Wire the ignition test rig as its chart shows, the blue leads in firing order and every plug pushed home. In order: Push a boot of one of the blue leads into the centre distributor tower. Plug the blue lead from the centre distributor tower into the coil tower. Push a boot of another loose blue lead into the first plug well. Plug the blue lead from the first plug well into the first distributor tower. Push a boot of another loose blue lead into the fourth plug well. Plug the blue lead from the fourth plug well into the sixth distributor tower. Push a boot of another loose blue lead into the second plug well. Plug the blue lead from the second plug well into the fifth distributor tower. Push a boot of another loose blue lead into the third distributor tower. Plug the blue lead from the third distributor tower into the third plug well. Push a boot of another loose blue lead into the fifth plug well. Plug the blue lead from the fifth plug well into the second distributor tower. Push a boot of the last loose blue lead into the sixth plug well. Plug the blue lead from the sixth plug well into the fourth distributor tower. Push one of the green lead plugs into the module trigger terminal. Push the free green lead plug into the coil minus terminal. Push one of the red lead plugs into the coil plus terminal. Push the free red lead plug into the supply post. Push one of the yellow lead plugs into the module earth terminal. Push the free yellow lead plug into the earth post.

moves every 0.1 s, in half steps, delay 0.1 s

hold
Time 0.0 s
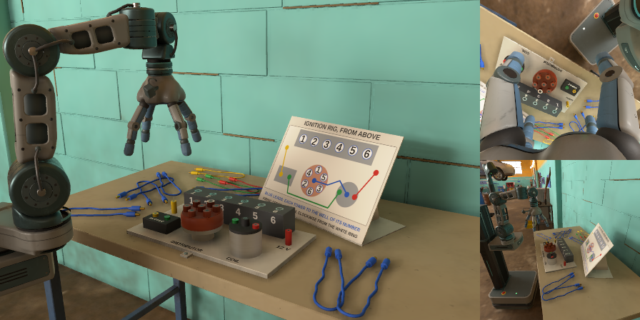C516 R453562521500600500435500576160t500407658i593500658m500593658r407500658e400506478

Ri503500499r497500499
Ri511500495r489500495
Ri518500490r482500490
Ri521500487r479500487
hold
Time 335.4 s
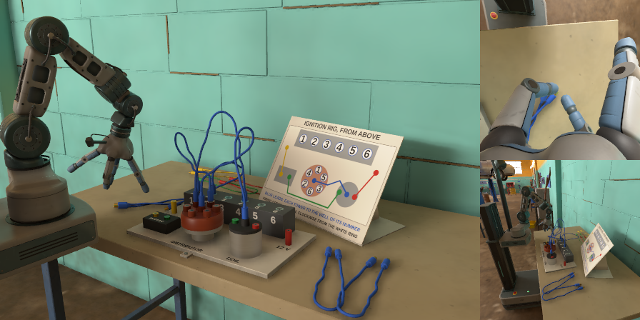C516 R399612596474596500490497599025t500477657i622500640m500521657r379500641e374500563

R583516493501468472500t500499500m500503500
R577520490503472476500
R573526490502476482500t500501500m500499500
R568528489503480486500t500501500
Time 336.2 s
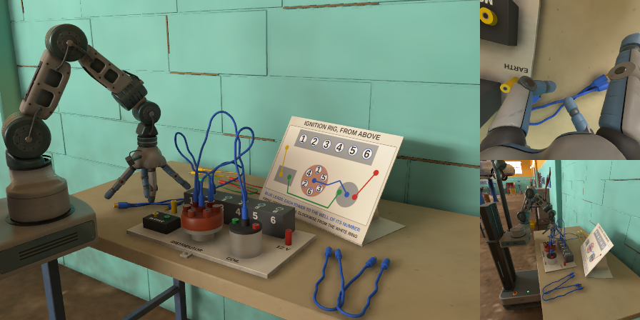C516 R429622591498600500456499590027t500477657i624500638m500523658r376500638e386505567

R523510496
hold
hold
hold
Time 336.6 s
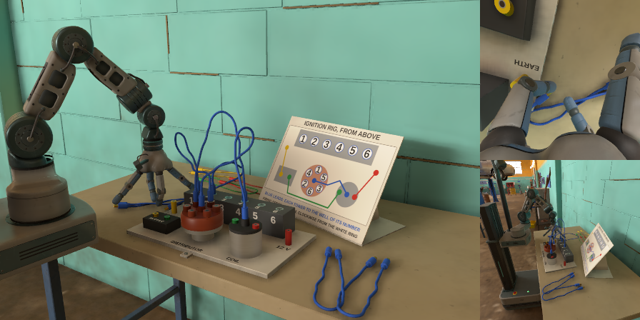C516 R431623591500600500454500589026t500478657i624500638m500522658r376500638e388506568

hold
R502512500
R504524502502500500500
R510528505
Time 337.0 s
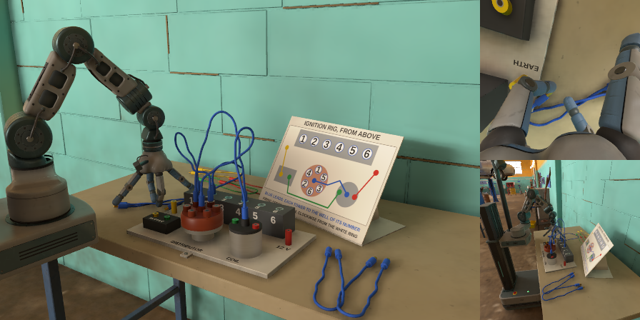C516 R432626591500600500454500589026t500478657i624500638m500522658r376500638e390507569

R513524507
R519516510
R523506512
R523500514
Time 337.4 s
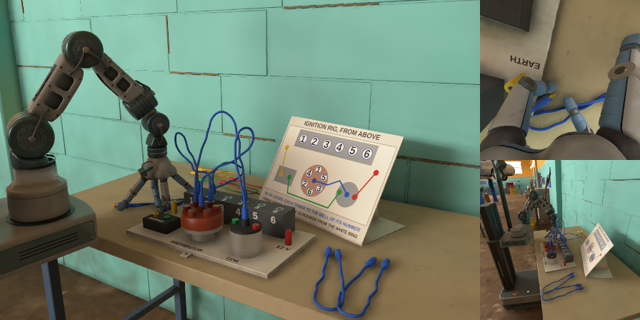C516 R436629593500600500454500589026t500478657i624500638m500522658r376500638e394510571

R518498516
R516500516
R512500515
R511500513
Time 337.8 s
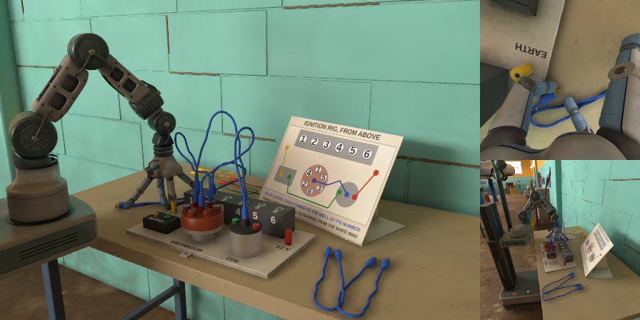C516 R439629596500600500454500589026t500478657i624500638m500522658r376500638e396511573

R509500511
R505500509
hold
hold
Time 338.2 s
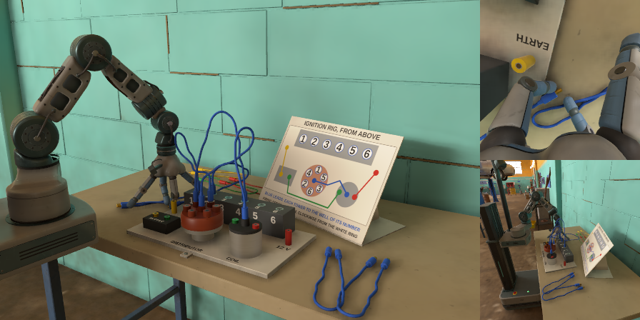C516 R440629599500600500454500589026t500478657i624500638m500522658r376500638e398512574

hold
hold
R498496496483502490500
R499492492468506483500
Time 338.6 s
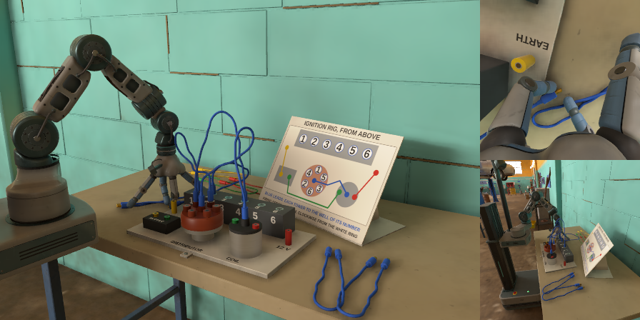C516 R440629598502600496454505589026t500478657i624500638m500522658r376500638e396512575

R503490494466506482500
R511492495473506485500
R517498494483504490500
R517500496490502495500
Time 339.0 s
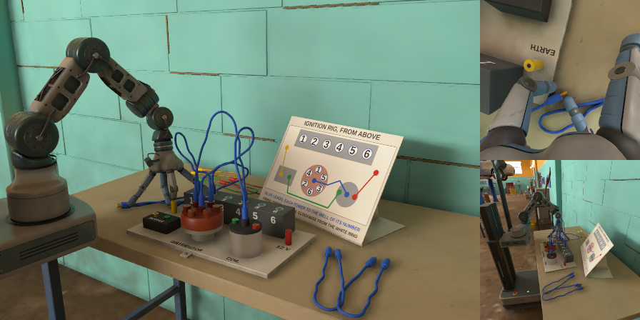C516 R442628596512597477459526588026t500478657i624500638m500522658r376500638e393514582

R512502497
R506500499
hold
hold
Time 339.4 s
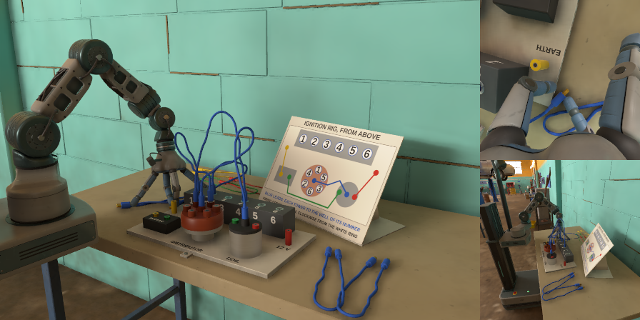C516 R444628596512596475460528587026t500478657i624500638m500523658r376500638e394515583

Rm500499499
hold
hold
Rm500499500
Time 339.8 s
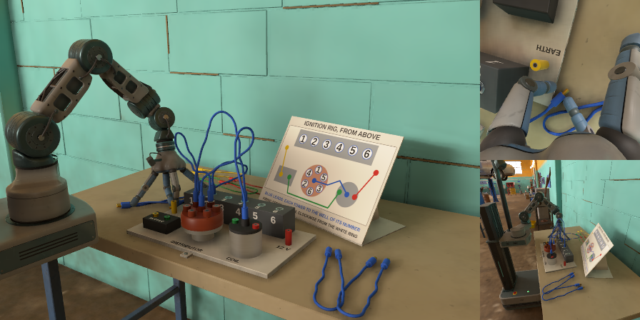C516 R444628596512596475460528587025t500478657i624500638m500522657r376500638e394515583

hold
R500500502
R499502508496498500500
R501502512e497514512
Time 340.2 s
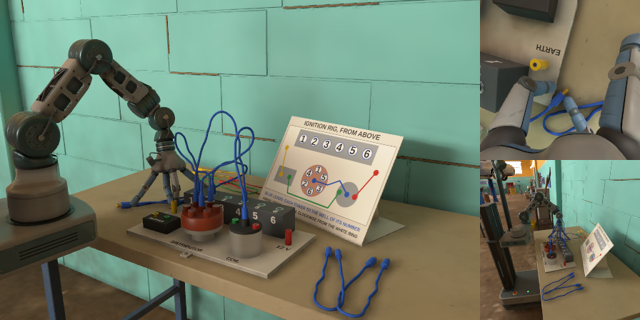C516 R444628596512596475460528587025t500478657i624500638m500522657r376500638e394515583

R507502511498498500500
R511500507498498500500
R515500506498498500500
R512502505
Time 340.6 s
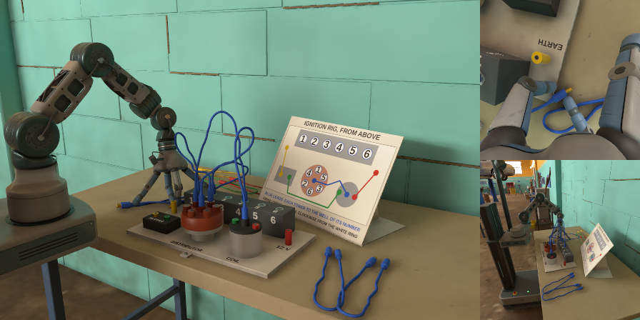C516 R446628598513595473458530586025t500478657i624500638m500521657r376500638e395517586

Rm500501500
hold
hold
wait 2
R496500502502510500500
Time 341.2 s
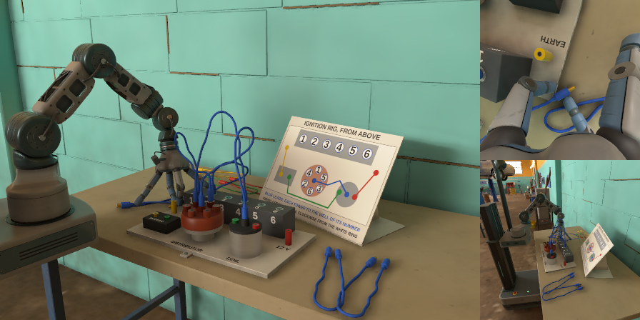C516 R446628598513595473458530586026t500478657i624500638m500522657r376500638e396518586

R492500501502518500500t500505500m500495500
R494500501502514500500
Rt500505500
Rt500505500m500495500
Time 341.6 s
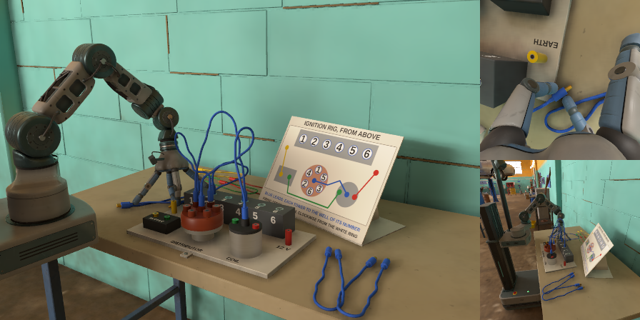C516 R445628599511596473466529589017t500482657i624500638m500518657r376500638e396518586

Rt500505500m500495500
Rt500505500m500495500
Rt500502499m500499499
R500502500500500500500t500504497i499500501m500494496
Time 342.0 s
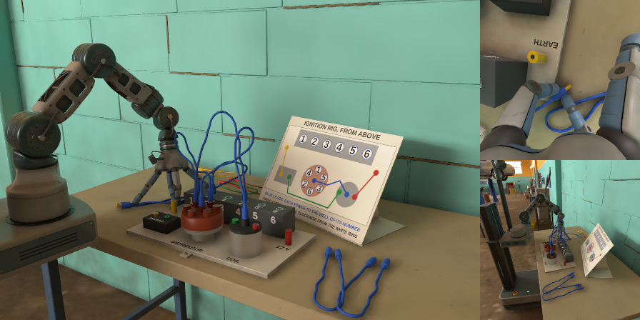C516 R445628599511596473466529589012t500485658i624500638m500516658r376500638e396518586

Rt500507496i496500503m500489494r504500503
Rt500509495i493500506m500486492r507500506
Rm500487494
Ri493500505r507500505
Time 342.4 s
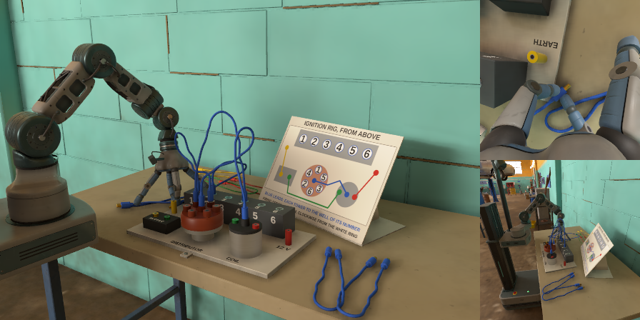C516 R445628599511596473466529589008t500487656i619500643m500514656r382500643e396518586

Rt500506497i493500505m500491495r507500505
Rt500503499i493500505m500495498r507500505
Rt500502499i493500505m500496498r507500505
Ri493500505r507500505
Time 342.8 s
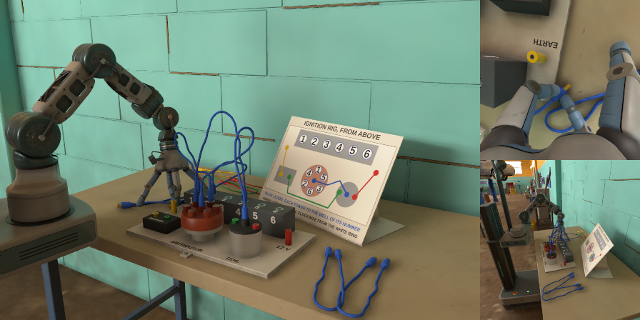C516 R445628599511596473466529589008t500487657i611500648m500514657r389500649e396518586

Ri494500504
Ri497500502r502500501
hold
R502500498
hold
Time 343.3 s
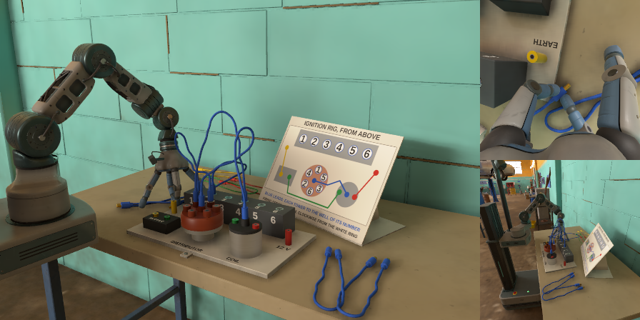C516 R445628599511596473466529589009t500486657i606500652m500514657r394500651e396518586

hold
hold
hold
R500490500
R494478499
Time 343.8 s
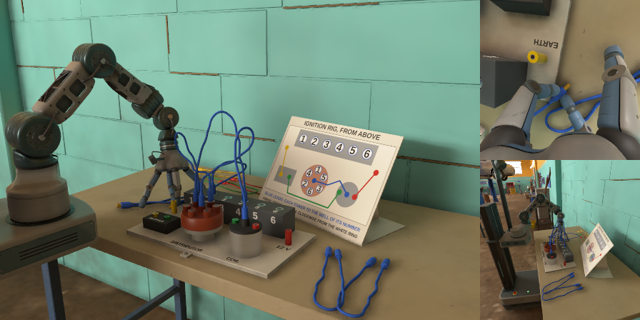C516 R445627599511596473466529589008t500487657i606500652m500514657r394500651e396517586

R481466494508492505500
R467456485517484510500t500502500i501500499m500497499
R461450468525474515500t500502499i499500500m500497498r502500501
R468460464523474514500t500501502i518500486m500500503r482500487
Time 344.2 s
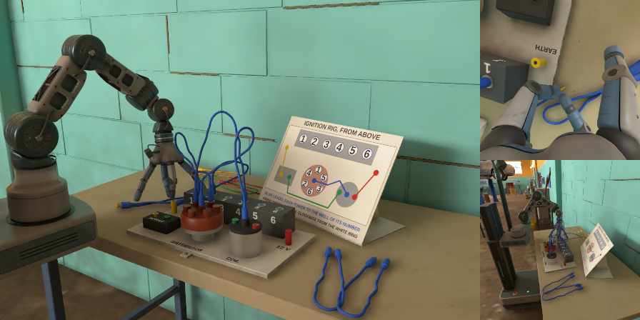C516 R439619595507598484455517587000t500490656i606500652m500509654r394500651e389509576

R482480478t500501502m500501503
Rt500501502m500501503
Rt500504500m500497501
Rt500503500m500497500
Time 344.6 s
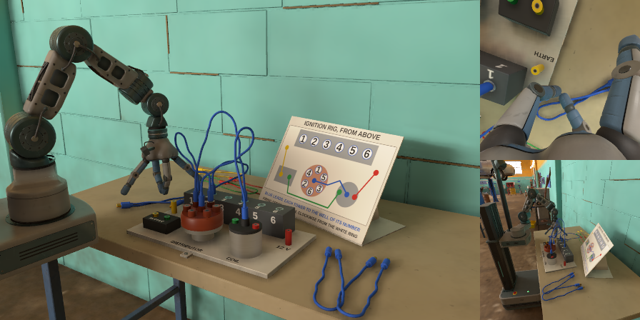C516 R437616593505599490449511585000t500491658i623500639m500510657r377500639e386506571

Rt500504498i500500501m500494497r501500500
Rt500507496i498500502m500490494r503500503
R507502507496502498500t500504497m500493495r502500502
R516506516492506495500t500495500i499500500m500503499r500500501
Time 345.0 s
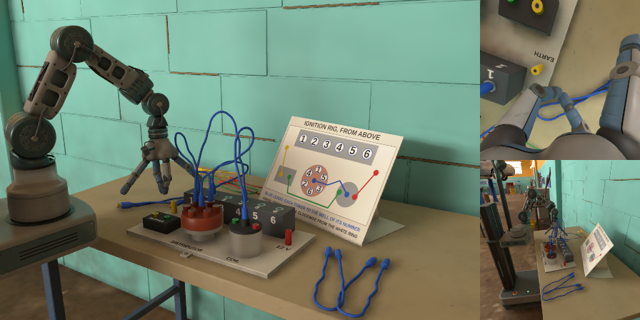C516 R438616593505599489450512585000t500493657i622500640m500508657r378500640e387506572

R524510525491508493500t500487500i502500498m500512500r498500498
R527510527489508493500t500487501m500514501
R528510525487508493500t500489501i502500499
R526510523489508493500
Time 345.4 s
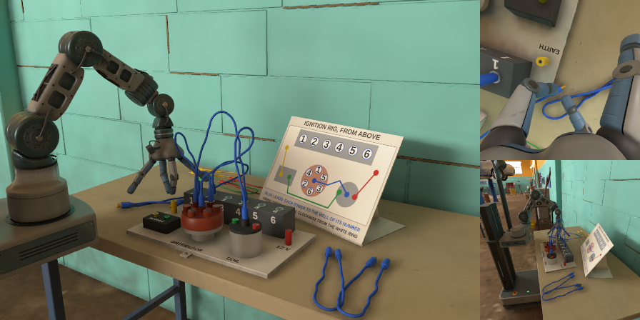C516 R443618598509598480456522587021t500480657i624500638m500520657r377500639e391511579

R516508516493506493500t500498500
hold
hold
hold
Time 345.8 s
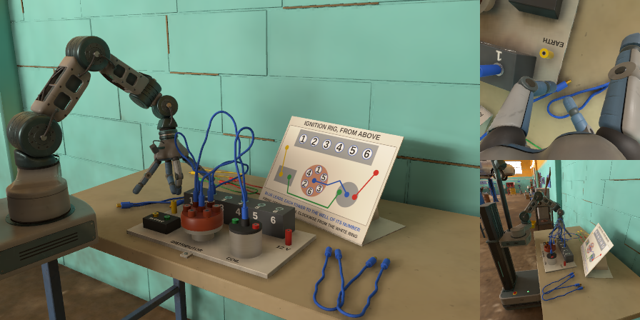C516 R445619600511597477459526587025t500478657i624500638m500522658r376500638e393513583

hold
R503512494502504502500
R503526488506510505500
R505534486506510503500
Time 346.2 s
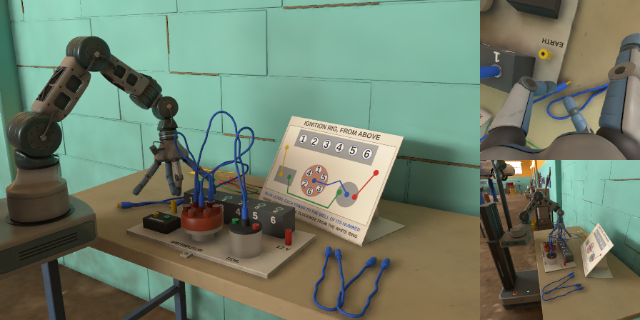C516 R446622599509597478461524589025t500478657i624500638m500522658r376500638e395513582

R503534492502506500500
R500526502496504500500
R499518512492502497500
R496508516496500498500
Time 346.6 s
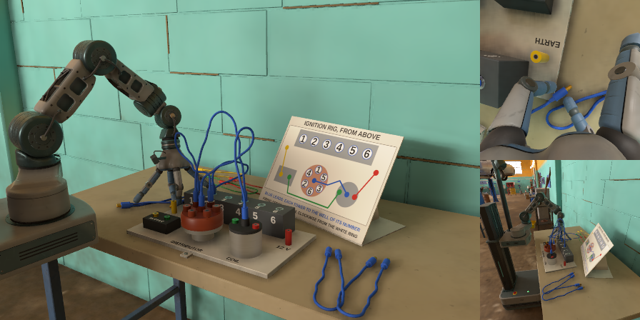C516 R446628599509597476465526590025t500478657i624500638m500522658r376500638e397516585

R494504519502500500500
R496502518514500505500
R498506516523500508500
R499506512531500511500
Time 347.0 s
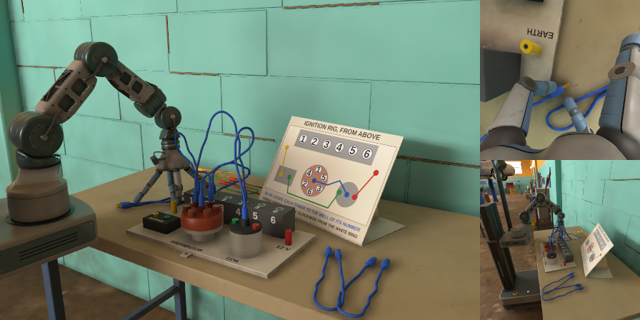C516 R445629603506598484464517592025t500478658i624500638m500522657r376500638e398516583

R497506510533500513500
R499504506523500510500
hold
hold
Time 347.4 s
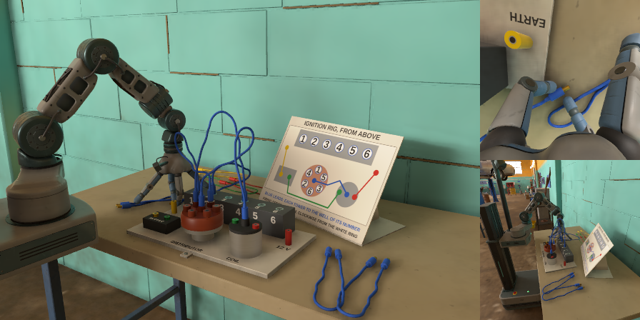C516 R445630605500600499463500593025t500478658i624500638m500522657r376500638e401514578

hold
hold
hold
hold
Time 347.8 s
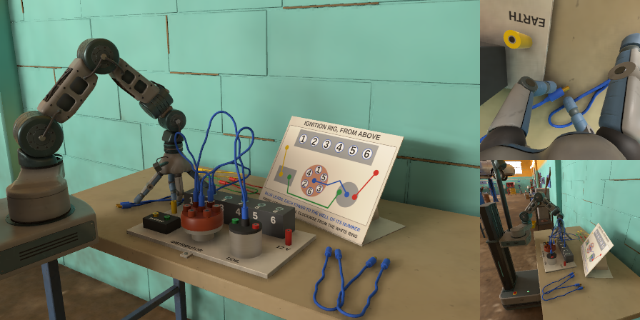C516 R445630605500600500463500593025t500478658i624500638m500522657r376500638e401514578

R502500496502508500500
R505500494502516500500
R506502497500518498500
R506502501500514498500
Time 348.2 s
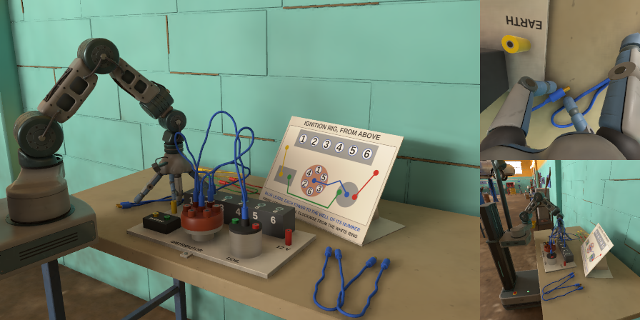C516 R445630604500600500472500596025t500478657i624500638m500522657r376500638e402514577

R504502502500508500500
hold
hold
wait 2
R504502502
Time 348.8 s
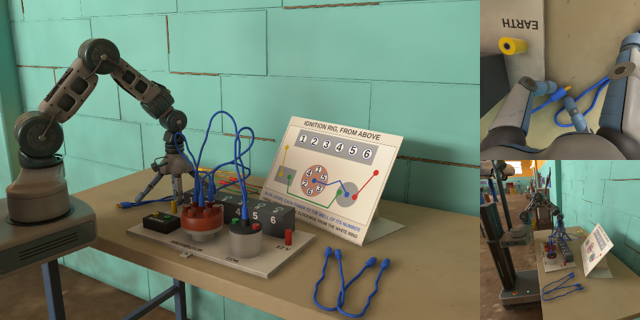C516 R446630605500600500475500597024t500478657i624500638m500522657r376500638e402514578

R506500505t500504500m500496500
hold
Rt500505500m500495500
Rt500505500m500495500
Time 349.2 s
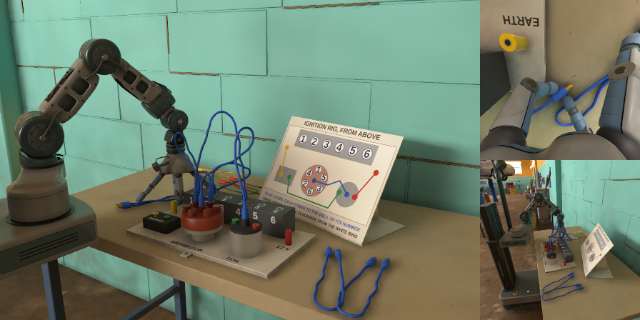C516 R447630605500600500475500597017t500482657i624500638m500518657r376500638e402515578

Rt500505500m500495500
Rt500501500m500499500
Rt500504497i499500501m500493496r501500501
Rt500509494i496500504m500485491r504500504
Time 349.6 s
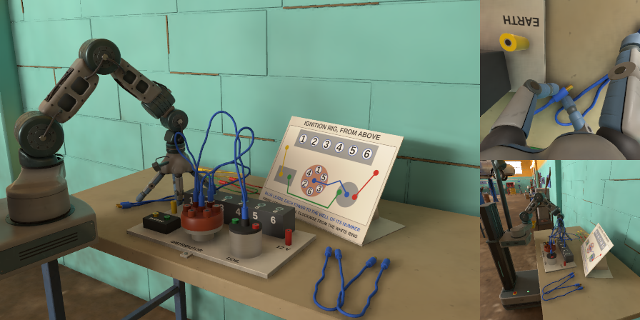C516 R447630605500600500475500597013t500484658i624500638m500516658r376500639e402515578

Rt500512493i493500506m500480489r507500506
Ri493500506m500482490r507500506
Ri493500506r507500506
Ri493500505r507500505
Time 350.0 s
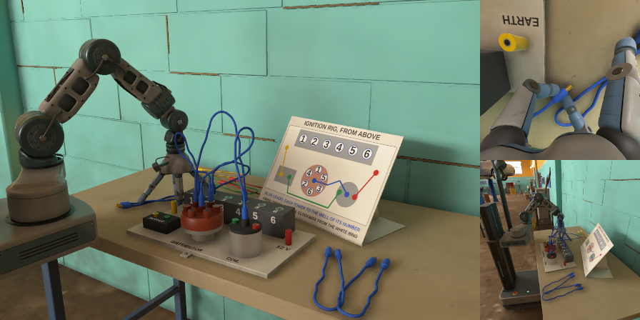C516 R447630605500600500475500597010t500485656i617500645m500515657r384500645e402515578

Ri493500505r507500505
Ri494500504
Ri493500505r507500504
R500498500t500512494i493500504m500481489
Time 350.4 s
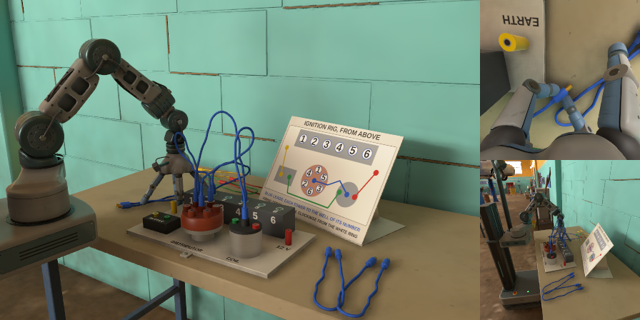C516 R447630605500600500475500597010t500485656i609500650m500515657r391500650e402515578

R498488500i495500503m500480488r506500503e488498495
R496478500t500513493i499500500r506500503e483494492
R487468491500494500500i498500501r506500503
R476464479500486500500i497500502r506500503
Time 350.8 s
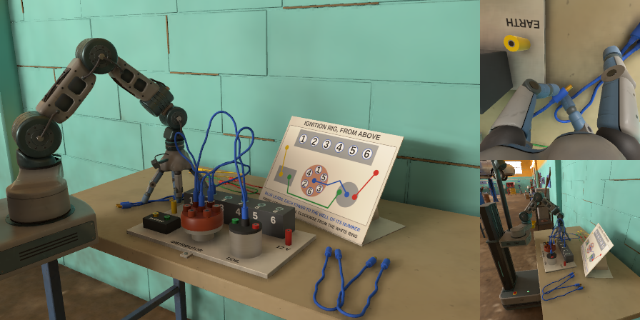C516 R445625605500600500474500596010t500486656i605500652m500515656r398500654e399513576

R465460466500478500500
R460460458500472500500
R465464446498466500500i500500499r502500501
R474466437498462502500
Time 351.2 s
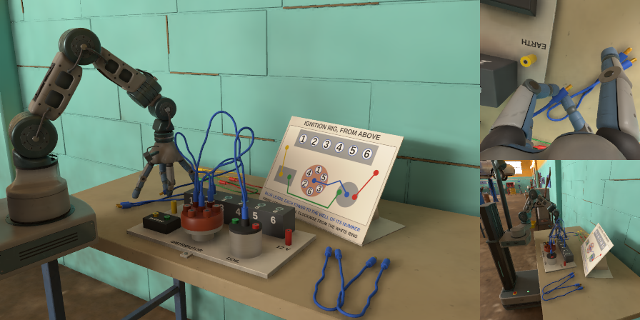C516 R439618598501600501458499591010t500486656i602500654m500515656r402500655e392507571

R487472430498460502500
R499478430500460500500i496500502
R516490439500466498500
R531500451502474498500
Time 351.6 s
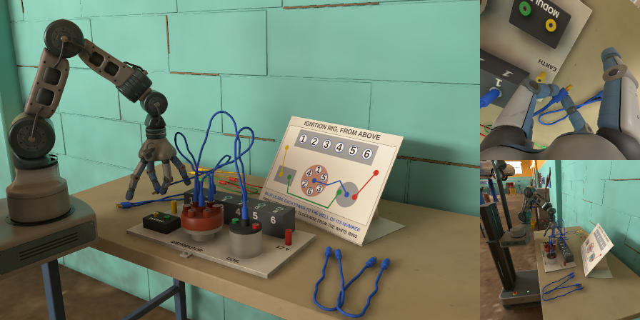C516 R437613582501600501432500573010t500486656i600500655m500515656r403500656e385502562

R536506466502482498500
R531506477502488498500
R517504488
hold
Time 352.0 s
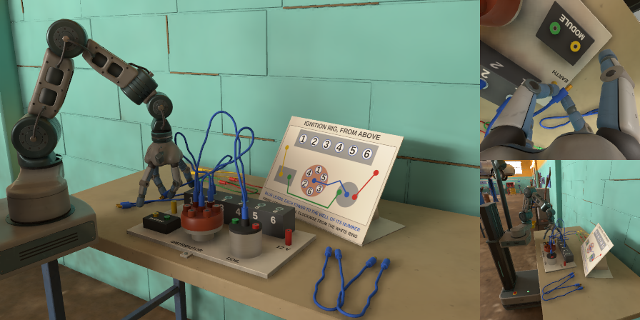C516 R443614576502600503425500566010t500486656i598500656m500515656r403500656e389502560

hold
hold
hold
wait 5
R500508500t500515492m500476485
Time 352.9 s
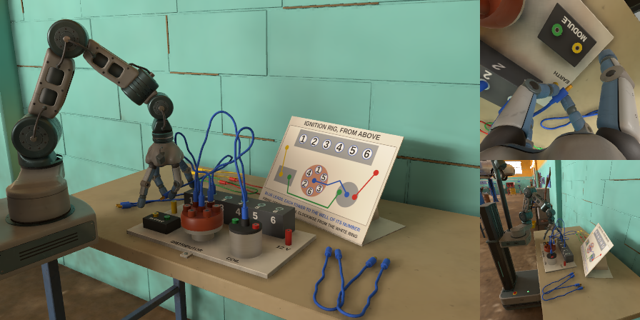C516 R443614576502600503425500566010t500486656i598500656m500515656r403500656e389502560

R500518500t500516491m500474483
R500520498t500517490i499500500
R498518498
R496516496m500474483
